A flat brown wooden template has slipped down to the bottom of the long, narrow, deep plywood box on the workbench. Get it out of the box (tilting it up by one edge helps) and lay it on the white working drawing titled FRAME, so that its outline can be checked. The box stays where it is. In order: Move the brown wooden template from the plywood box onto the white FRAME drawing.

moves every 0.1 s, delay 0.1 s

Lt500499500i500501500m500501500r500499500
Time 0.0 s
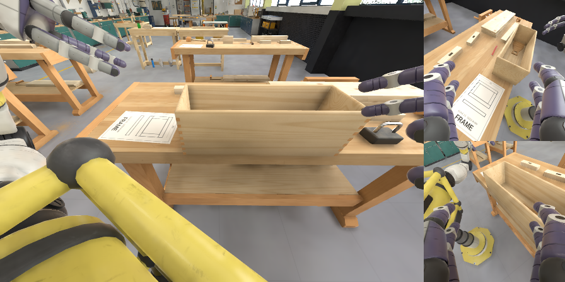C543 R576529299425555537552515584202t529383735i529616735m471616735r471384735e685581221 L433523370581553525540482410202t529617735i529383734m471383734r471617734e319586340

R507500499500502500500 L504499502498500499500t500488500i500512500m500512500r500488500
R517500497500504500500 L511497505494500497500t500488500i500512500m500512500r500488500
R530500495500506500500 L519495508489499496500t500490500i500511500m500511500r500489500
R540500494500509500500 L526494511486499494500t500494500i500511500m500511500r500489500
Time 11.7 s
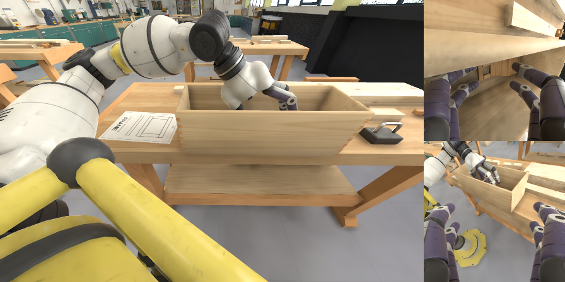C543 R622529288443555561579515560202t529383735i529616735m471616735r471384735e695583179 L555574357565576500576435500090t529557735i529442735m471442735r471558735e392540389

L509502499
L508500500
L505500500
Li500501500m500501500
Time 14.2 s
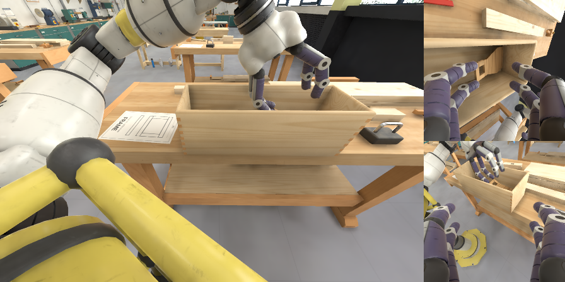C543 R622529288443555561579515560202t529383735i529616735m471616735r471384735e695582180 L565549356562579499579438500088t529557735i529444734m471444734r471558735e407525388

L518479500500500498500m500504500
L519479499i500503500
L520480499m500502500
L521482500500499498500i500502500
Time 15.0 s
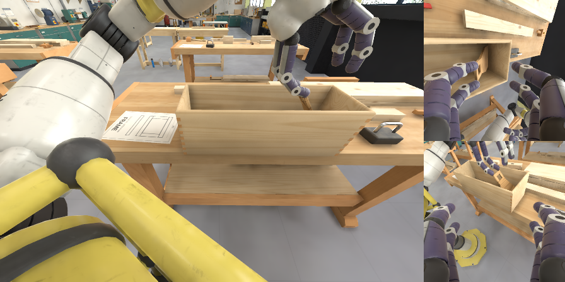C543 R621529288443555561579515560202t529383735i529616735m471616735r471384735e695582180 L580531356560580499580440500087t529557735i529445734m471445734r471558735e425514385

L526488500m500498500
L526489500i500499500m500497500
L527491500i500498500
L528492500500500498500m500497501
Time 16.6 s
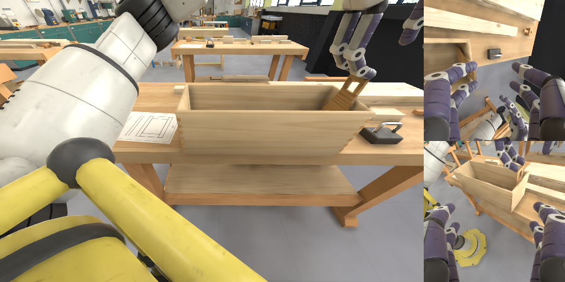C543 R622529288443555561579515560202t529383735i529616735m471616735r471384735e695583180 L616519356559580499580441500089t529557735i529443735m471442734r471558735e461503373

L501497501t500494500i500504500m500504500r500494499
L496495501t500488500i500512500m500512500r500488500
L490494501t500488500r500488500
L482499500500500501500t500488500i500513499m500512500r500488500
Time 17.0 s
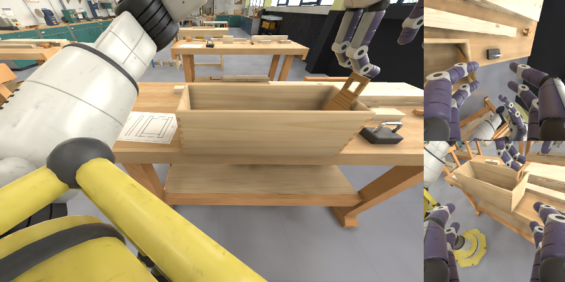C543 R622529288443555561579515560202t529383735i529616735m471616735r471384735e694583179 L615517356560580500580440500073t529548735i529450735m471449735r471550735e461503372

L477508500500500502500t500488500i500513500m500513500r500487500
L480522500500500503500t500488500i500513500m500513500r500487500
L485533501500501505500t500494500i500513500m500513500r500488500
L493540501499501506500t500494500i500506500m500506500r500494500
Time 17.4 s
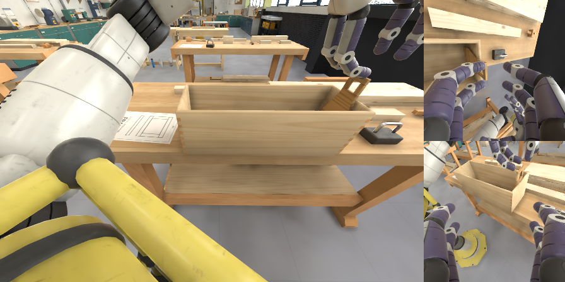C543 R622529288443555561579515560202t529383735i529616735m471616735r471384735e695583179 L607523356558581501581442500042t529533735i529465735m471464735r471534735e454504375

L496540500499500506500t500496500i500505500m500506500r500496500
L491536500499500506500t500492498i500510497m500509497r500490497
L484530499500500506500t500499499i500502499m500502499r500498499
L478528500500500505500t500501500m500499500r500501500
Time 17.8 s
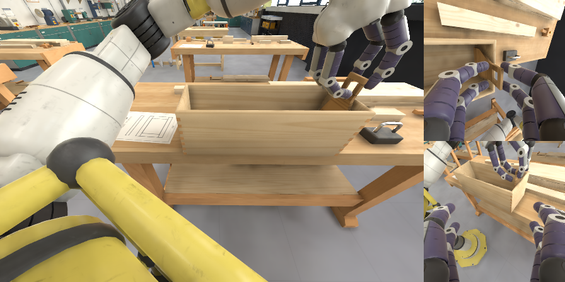C543 R621529288443555561579515560202t529383735i529616735m471616735r471384735e694583179 L603539356552585500585448500025t529526734i529475733m471474733r471525733e452510379

R500500500 L476527500499501504500t500498501i500502501m500502501r500498501
L477525500499501504500t500497501i500503501m500503501r500497501
L480521501499500504500t500496500i500498500m500498500r500496500
L486514500499500504500t500495500i500496500m500496500r500496500
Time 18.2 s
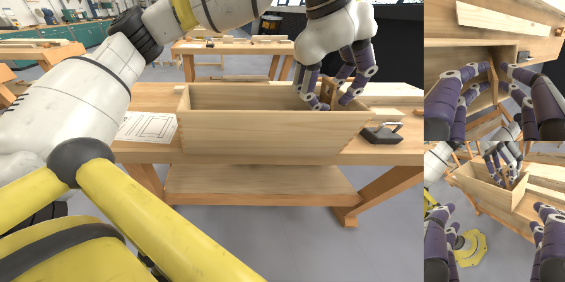C543 R622529288443555561579515560202t529383735i529616735m471616735r471384735e695583179 L593550356548588500588452500023t529525735i529476735m471475734r471524734e445514382

L492508500t500497499i500506499m500505499r500496499e497498500
L497504500t500490496i500521494m500520494r500484494
Lt500481491i500534486m500534486r500472486
Lt500477488i500536481m500536482r500466482
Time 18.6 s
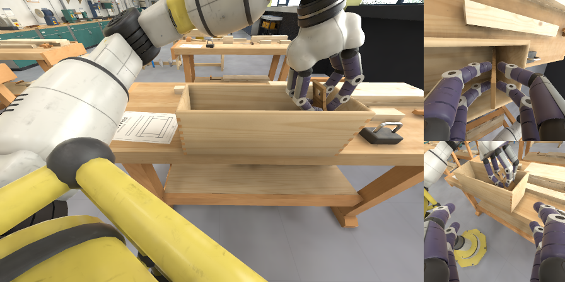C543 R622529288443555561579515560202t529383735i529616735m471616735r471384735e695583179 L590554356546589500589454500005t529516732i529485732m471484731r471514731e442515383

Lt500480490i500530484m500531484
hold
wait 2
L491492500
L480483500
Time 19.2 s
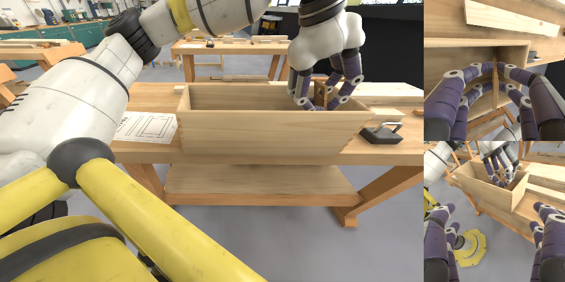C543 R622529288443555561579515560202t529383735i529616735m471616735r471384735e695583179 L590554356545589500589455500002t529515731i529487731m471485731r471513731e443515383

L468473500501500499500
L461470500500500499500
L455471501
L451474501499501500500
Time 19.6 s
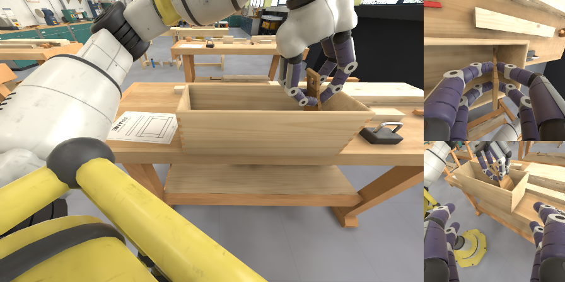C543 R622529288443555561579515560202t529383735i529616735m471616735r471384735e694583179 L578544356547588501588453500002t529515731i529487731m471485731r471513731e432512384

L452478500499501500500
L451479500
L450480500e461496496
L450480500
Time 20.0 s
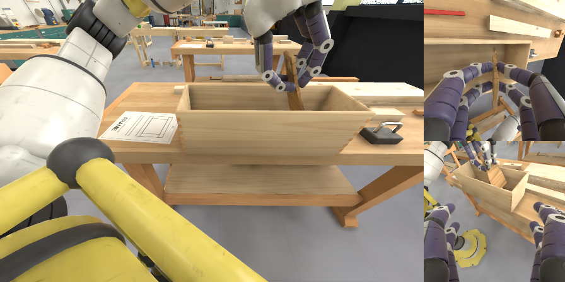C543 R622529288443555561579515560202t529383735i529616735m471616735r471384735e695583179 L557534356549587501587451500002t529515731i529487731m471485731r471513731e414512384

L450480501
L451479501499501501500
L451480500
L450480500e465499491
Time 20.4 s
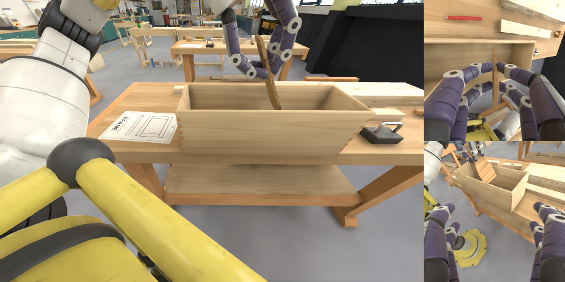C543 R622529288443555561579515560202t529383735i529616735m471616735r471384735e694583179 L536525357550587500587450500002t529515731i529487731m471485731r471513731e396512382

L451479500
L450479500500500501500
L450479501
L450480500
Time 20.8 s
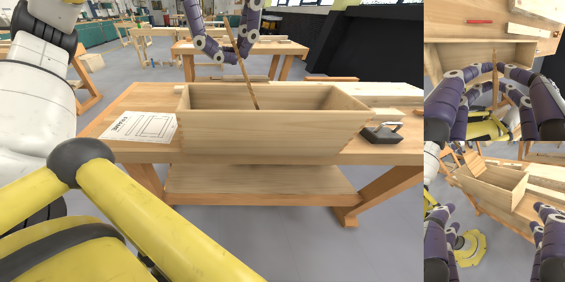C543 R622529288443555561579515560202t529383735i529616735m471616735r471384735e694583179 L515516357550586501586450500002t529515731i529487731m471485731r471513731e380513378

L450479500e471500488
L450480500
L449480502
L450483505499501501500
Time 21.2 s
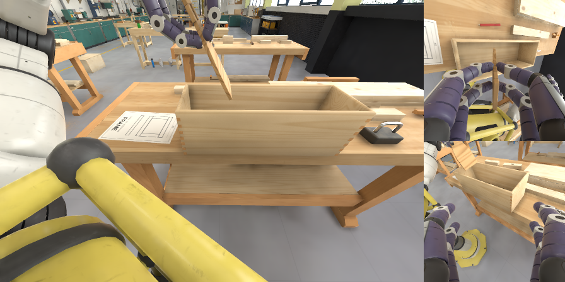C543 R622529288443555561579515560202t529383735i529616735m471616735r471384735e695583179 L493507356551586501586449500002t529515731i529487731m471485731r471513731e366515373

L451488510
L451493513499502501500e475511489
L450496518500502502500e472513487
L450498520500502502500
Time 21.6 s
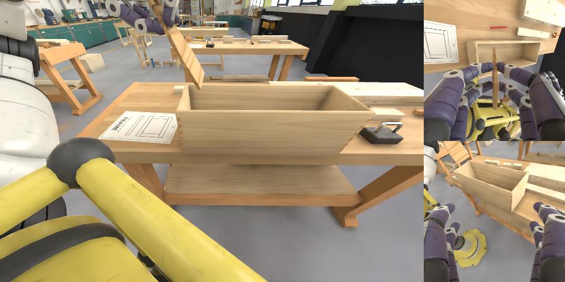C543 R622529288443555561579515560202t529383735i529616735m471616735r471384735e694583179 L472502360552585499585448498002t529515731i529487731m471485731r471513731e353521368

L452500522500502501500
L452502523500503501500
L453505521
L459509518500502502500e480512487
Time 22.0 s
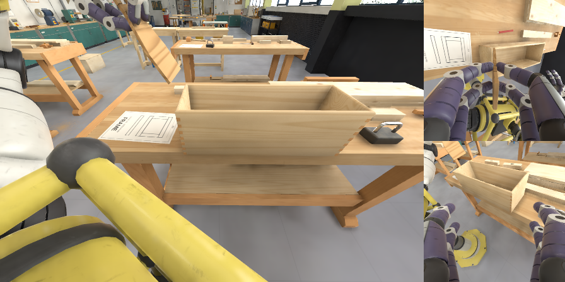C543 R622529288443555561579515560202t529383735i529616735m471616735r471384735e695583179 L451502369553585497585447495002t529515731i529487731m471485730r471513731e342528362

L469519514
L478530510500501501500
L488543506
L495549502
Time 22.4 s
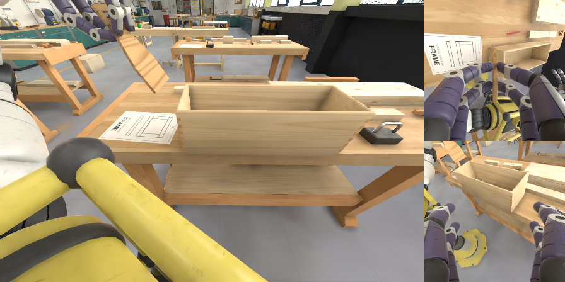C543 R622529288443555561579515560202t529383735i529616735m471616735r471384735e695583179 L437510375552585495585447493002t529515731i529487731m471485731r471513731e332537356

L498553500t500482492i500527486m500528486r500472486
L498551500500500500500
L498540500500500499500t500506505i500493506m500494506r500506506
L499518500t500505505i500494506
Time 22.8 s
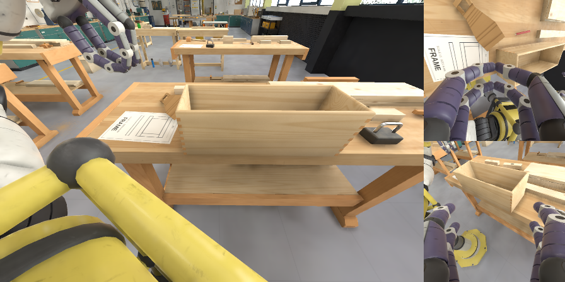C543 R622529288443555561579515560202t529383735i529616735m471616735r471384735e695583179 L435532375552585496585448493000t529511730i529492729m471490729r471509729e321548346

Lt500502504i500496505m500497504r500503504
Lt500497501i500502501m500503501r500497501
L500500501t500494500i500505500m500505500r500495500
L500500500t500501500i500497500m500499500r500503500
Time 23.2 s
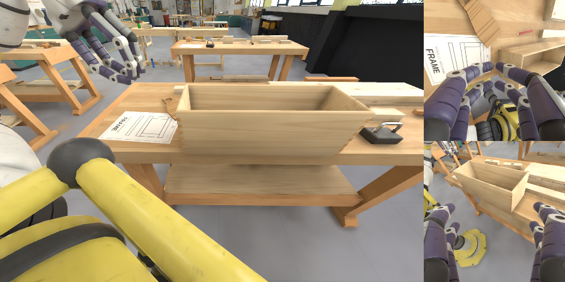C543 R622529288443555561579515560202t529383735i529616735m471616735r471384735e694583179 L435536375553585496585447493001t529514735i529487735m471486735r471512735e318551343

L504504503499498502500t500515500i500484500m500486500r500516500
L509509507499494504500t500522499i500473500m500474500r500528500
L515516513498491507500t500529500i500466500m500466500r500535500
L520521516498488510500t500534500i500463500m500463500r500537500
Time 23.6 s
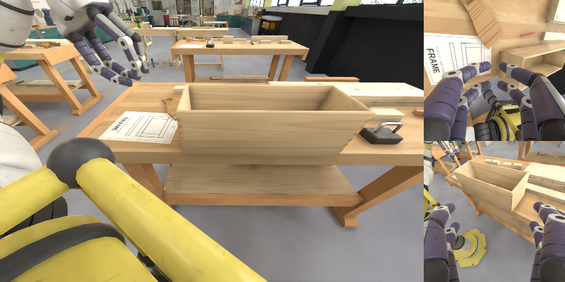C543 R622529288443555561579515560202t529383735i529616735m471616735r471384735e695583179 L437538377551586497586449497027t529527735i529474735m471474735r471526735e320550345

L523524519497486511500t500539500i500463500m500463500r500537500
L523525519497486511500t500537499i500464499m500464499r500536499
L523525520498486511500m500476499
L523524520498486512500i500488499r500512499
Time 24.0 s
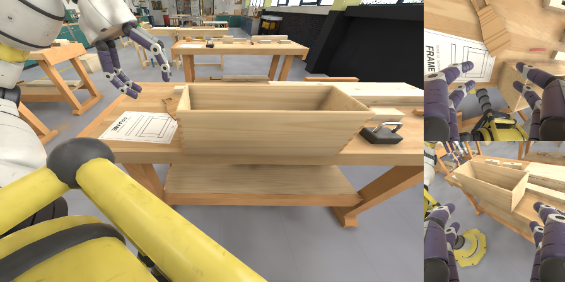C543 R622529288443555561579515560202t529383735i529616735m471616735r471384735e695583180 L445548385537593500592463517123t529575735i529427735m471427735r471574735e329546355

L524525520498485512500e531487525
L524525520498485511500
L523525520499486511500
L523525520499486511500
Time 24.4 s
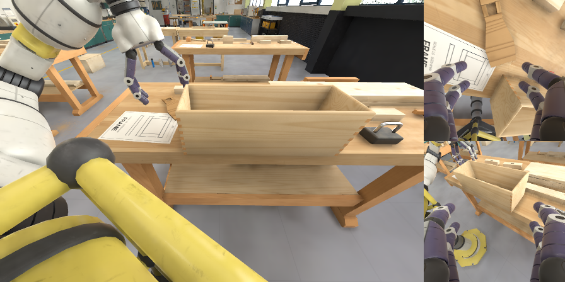C543 R622529288443555561579515560202t529383735i529616735m471616735r471384735e695582180 L454559393520598502590481538144t529585734i529415734m471415734r471585734e342541366

L521523518499488510500e531492519
L518519516499489509500e526485513
L515515513500491507500e518486508
L511511509501494504500e513490505
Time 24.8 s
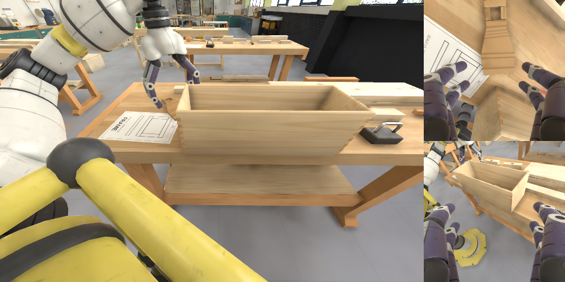C543 R622529288443555561579515560202t529383735i529616735m471616735r471384735e695582180 L462569401504600500583497555144t529585734i529415734m471415734r471585734e356537375

L506506505501497502500e506494502
hold
hold
L499500500
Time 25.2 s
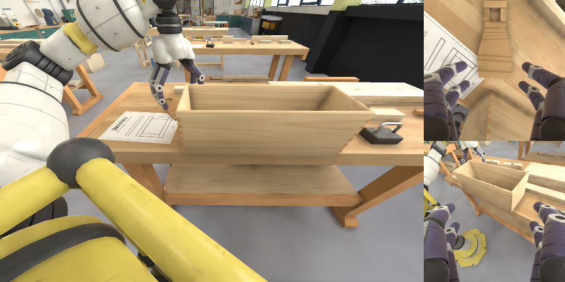C543 R622529288443555561579515560202t529383735i529616735m471616735r471384735e694583179 L465572404499600499580501560144t529585734i529415734m471415734r471585734e361534376

hold
L500508500
L501518500
L501526500500499500500
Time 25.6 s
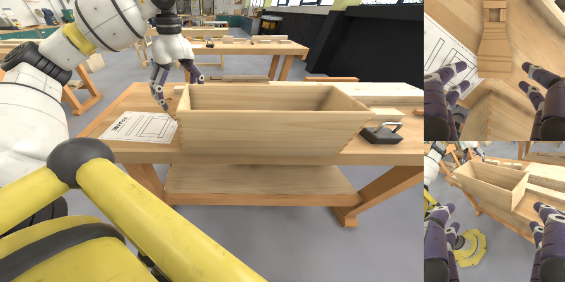C543 R622529288443555561579515560202t529383735i529616735m471616735r471384735e694583179 L465573404500600500580500560144t529585734i529415734m471415734r471585734e360534376

L501526500
L500520499
L499514500
L500508500
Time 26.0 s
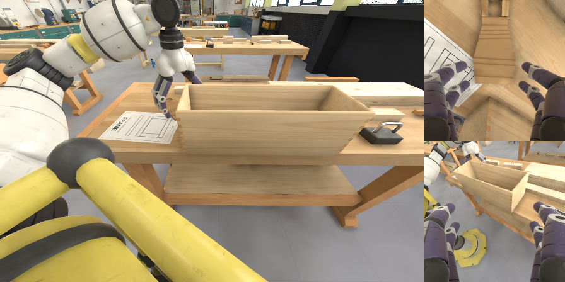C543 R622529288443555561579515560202t529383735i529616735m471616735r471384735e695583179 L465583403499600500579500561144t529585734i529415734m471415734r471585734e358539376

L500504500
L500502500
hold
Lt500492500i500506500m500506500r500494500
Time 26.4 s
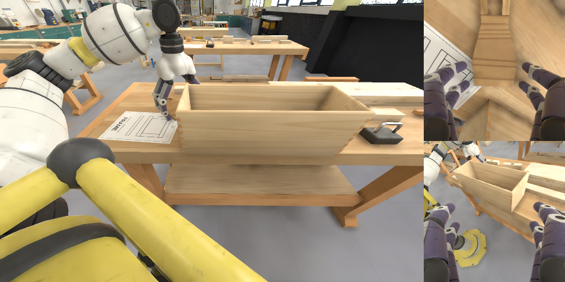C543 R622529288443555561579515560202t529383735i529616735m471616735r471384735e695583179 L465586404500600500579500561144t529585734i529415734m471415734r471585734e358540376

hold
Lt500495500i500506500m500506500r500494500
Li500506500m500506500r500494500
Li500506500m500506500r500494500
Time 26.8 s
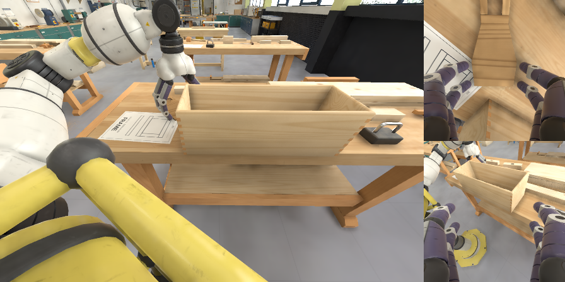C543 R622529288443555561579515560202t529383735i529616735m471616735r471384735e695583179 L465586404500600500579500561131t529578734i529421734m471420734r471580734e357540376

Lt500499500i500506500m500506500r500494500
Lt500497500i500506500m500506500r500494500
Lt500496500i500506500m500506500r500494500
Lt500496500i500505500m500505500r500494500
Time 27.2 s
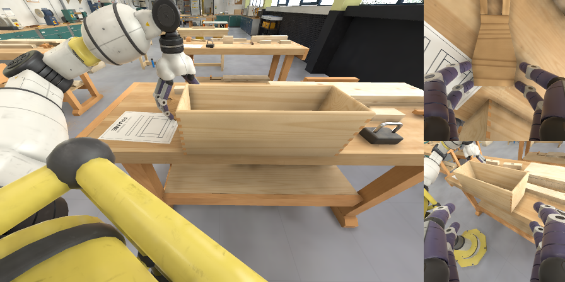C543 R622529288443555561579515560202t529383735i529616735m471616735r471384735e695583179 L465586404500600500579500561123t529577734i529428734m471428734r471572734e357540376

Lt500495500i500505500m500505500r500495500
Lt500495500i500505500m500505500r500495500
Lt500495500i500505500m500500501r500495500
L500501500t500495500i500505500m500499500r500495500
